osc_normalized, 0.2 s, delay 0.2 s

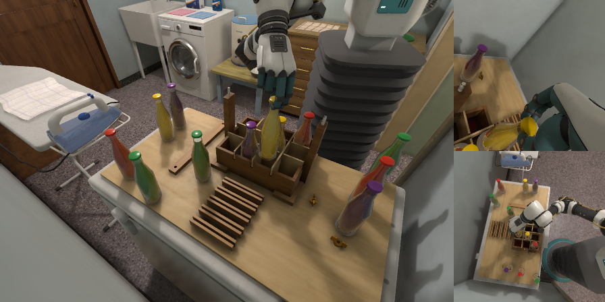R 461 -328 1145, 7 -4 -100, 96 27 6, 17, tips 15 29 124, 24 61 125, 6 62 126, -10 43 56, -22 41 51. Base. Camera 922 -351 1425, -70 -15 -70, -18 98 -3

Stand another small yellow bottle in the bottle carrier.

[0.000, -0.001, -0.017, 0.000, 0.000, 0.000, 0.95, 0.000, 0.000, 0.000, 0.000, 0.000, 0.000, 0.000, 0.000, 0.000, 0.000, 0.000, 0.000, 0.000, 0.000, 0.000, 0.000, 0.000, 0.000]
